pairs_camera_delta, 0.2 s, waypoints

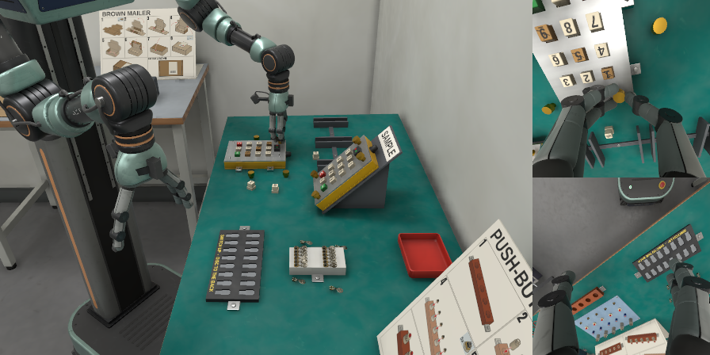R -198 73 791, 4 84 54, 61 -45 66, 126, tips 0 -75 146, 12 74 147, -12 74 147. L 42 -125 1363, 4 84 53, 29 -52 80, 8, tips 0 13 145, 12 -12 146, -12 -13 146. Base. Camera 679, -4 -84 -54

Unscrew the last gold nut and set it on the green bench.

R: position x=+0 y=+0 z=+0 rotation rx=+0.0 ry=+0.0 rz=-0.1 | L: position x=-2 y=-1 z=-1 rotation rx=-1.0 ry=-23.7 rz=-14.9 grip=-8 thumb thumb_x=+0 thumb_y=-9 thumb_z=-4 index index_x=+0 index_y=+5 index_z=-2 middle middle_x=+0 middle_y=+6 middle_z=-2 | base forward=+0 left=+0 turn_left=+0.0
